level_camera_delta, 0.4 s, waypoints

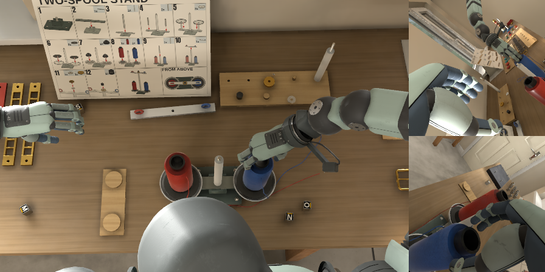R 114 956 295, -5 100 0, -98 -5 -19, 53, tips 12 7 105, 20 72 105, 5 72 105, -8 34 55. L -261 798 299, 41 91 10, -88 42 -21, 45, tips 13 -11 105, 18 -68 106, 3 -68 106, -10 -69 102. Base. Camera 1935, -1 94 35, 100 1 0

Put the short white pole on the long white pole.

R501481502500500499498t500500500i500498500m500497500r500500499 L501500500500500500501t500500500i500500500m500500500r500500500 B500500500
